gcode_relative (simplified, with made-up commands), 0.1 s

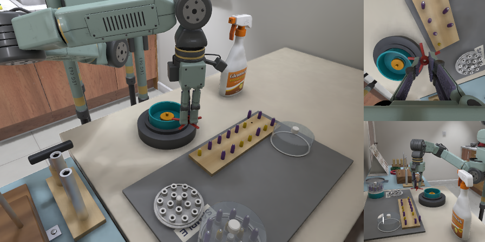R 629 121 118, 1 0 -100, 98 -21 1, 19. Base. Camera 1065 -94 456, -73 34 -60, 40 92 2

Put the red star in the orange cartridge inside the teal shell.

G91 G1 X-20.7 Y-4.5 Z-2.7 A0.0 B0.3 C-0.6 S14.2
